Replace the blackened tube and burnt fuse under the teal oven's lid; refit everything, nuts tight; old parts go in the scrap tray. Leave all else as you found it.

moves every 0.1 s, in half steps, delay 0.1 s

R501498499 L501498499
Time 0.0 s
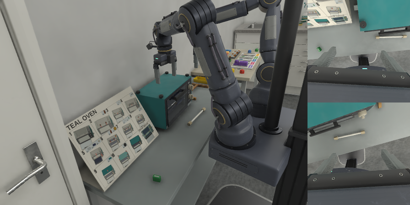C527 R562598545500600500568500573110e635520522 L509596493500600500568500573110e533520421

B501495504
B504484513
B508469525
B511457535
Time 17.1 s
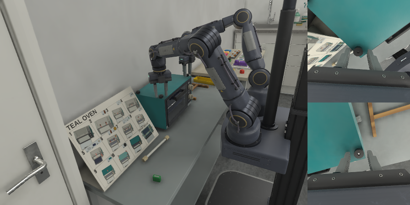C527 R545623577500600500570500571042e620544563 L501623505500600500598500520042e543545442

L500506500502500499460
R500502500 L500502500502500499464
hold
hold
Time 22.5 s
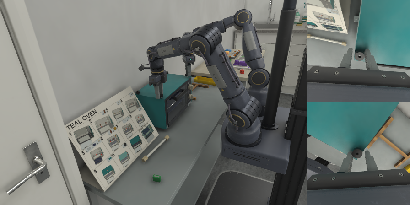C527 R549624578500600499489501599029e622545566 L497624506500600500547499588029e545544445

R471498476 L536498499
R442496487 L558500474
R454496500 L543500470
R485498513 L510498476
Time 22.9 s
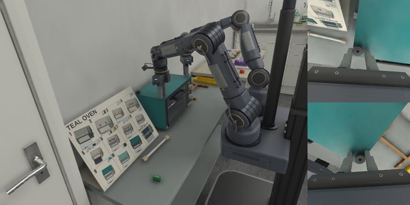C527 R541624576500600500489500599029e616547567 L504624503499600500546500589029e549542442

R531500520 L467498499
R560500512 L446498523
R553498499 L459500529
R520498483 L496500522
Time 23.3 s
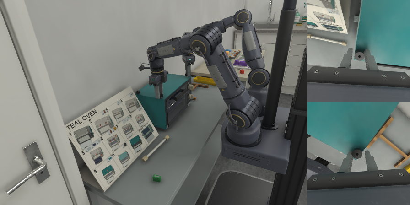C527 R549624578500600499489501599029e624544566 L497624506500600500546500589029e544545447

R471498476 L536498499
R442498487 L557498473
R454500500 L543498470
R481498515 L512498475
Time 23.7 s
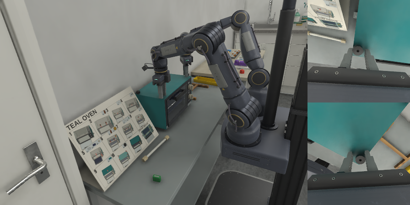C527 R541624576500600500489500599029e618546566 L504624504500600500546500589029e548543444

R498498518 L496500483
hold
L502498496
hold
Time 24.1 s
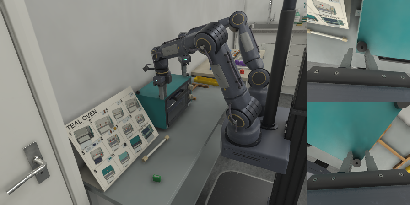C527 R540624578500600500489500599029e616547567 L504624501500600500546500589029e549542441

hold
R534500503 L471498515
R561500504 L447498529
R550500499 L461500528e467518530
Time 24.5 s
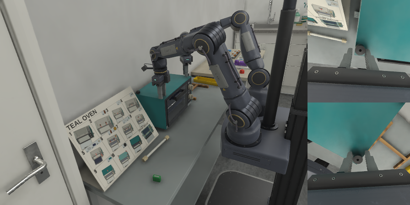C527 R545624578500600499489501599030e618546567 L500624504500600501547499588030e548543443

R517500483 L499500520
R474498477e479508508 L534498500
R449496487 L551498479
R460498501 L536498475
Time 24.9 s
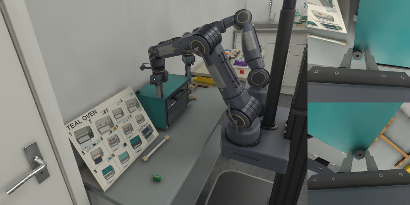C527 R543624576500600500489500599030e619546567 L503624505500600500546500589029e547543443

R486498515 L507498475
R513498518 L483498490
R527498508 L476498507
R523498501 L481498511
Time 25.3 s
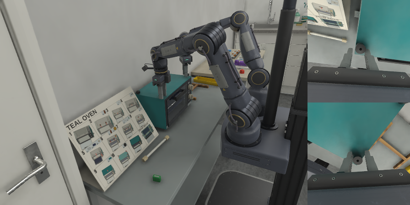C527 R543624578500600499489501599030e618547568 L502624503500600501547499588030e548543442

R511498495 L496500508
hold
L503498500
L503498500
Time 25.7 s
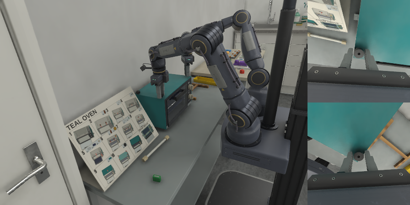C527 R545624577500600500489500599029e620546567 L501624504500600500546500589029e546543444

R502498499500500500471 L503498500500500500471
hold
hold
hold
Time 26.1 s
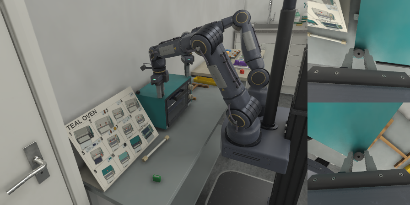C527 R545624577500600500489500599024e620546567 L501624505500600500546500589024e546543444

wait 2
R502498499 L502496499
R502494499 L502494499
R502492499 L502492499
hold
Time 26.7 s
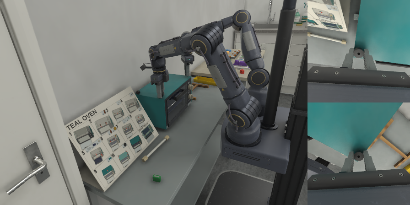C527 R545623577500600500489500599023e620546567 L501623505500600500546500589023e546543444

hold
hold
R502486499 L502488499
R505472497500502500500 L505474497
R521460481500506500500 L525464490
